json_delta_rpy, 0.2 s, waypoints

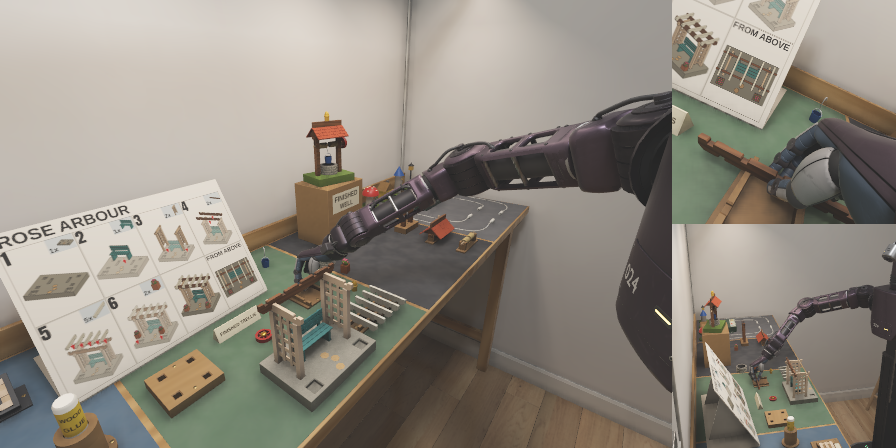R 618 -312 24, 20 29 -94, 93 -36 9, 2, tips 13 31 105, 20 45 105, 5 46 105, -8 34 54, -18 33 49. Base. Camera 281 322 471, 34 -86 -38, -94 -35 -3

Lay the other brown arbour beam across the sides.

{"arm": {"position": {"x": 0.0, "y": 0.0, "z": 15.0}, "rotation": {"roll": 0.3, "pitch": -0.1, "yaw": 0.2}, "grip": 0.00, "thumb": {"thumb_x": 1.9, "thumb_y": 17.0, "thumb_z": -7.4}, "index": {"index_x": -2.0, "index_y": -9.0, "index_z": -3.0}, "middle": {"middle_x": -0.6, "middle_y": -6.9, "middle_z": -3.6}, "ring": {"ring_x": 0.0, "ring_y": 0.0, "ring_z": -3.2}, "little": {"little_x": 1.4, "little_y": -0.3, "little_z": -2.8}}, "base": {"forward": 0.0, "left": 0.2, "turn_left": 0.0}}
